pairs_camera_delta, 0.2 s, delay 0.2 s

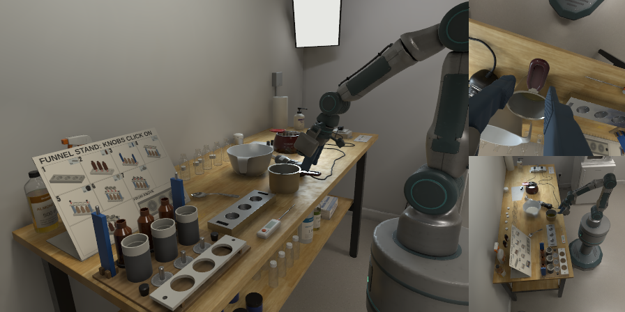R 257 39 1109, -27 84 47, -56 26 -79, 55. Base. Camera 484, -4 -96 -29

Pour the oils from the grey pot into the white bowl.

position x=-4 y=+15 z=+8 | base forward=+0 left=+0 turn_left=+0.0
